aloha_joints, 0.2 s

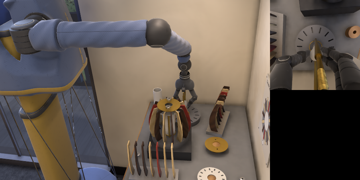R joints 91 2 -122 83 -58 4 1, 748 128 113, 0 0 -100, -99 15 0, 28, tips 0 -25 175, 15 25 177, -15 25 177. Torso joints 899. Base. Camera 760 -1311 1071, -18 84 -51, 98 16 -10
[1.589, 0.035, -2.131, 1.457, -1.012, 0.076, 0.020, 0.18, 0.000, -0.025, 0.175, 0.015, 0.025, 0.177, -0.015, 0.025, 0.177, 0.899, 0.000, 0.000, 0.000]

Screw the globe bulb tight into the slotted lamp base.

[1.556, 0.053, -2.076, 1.447, -1.067, 0.042, 0.331, 0.09, 0.000, -0.016, 0.172, 0.015, 0.017, 0.175, -0.015, 0.016, 0.175, 0.900, 0.000, 0.000, 0.000]
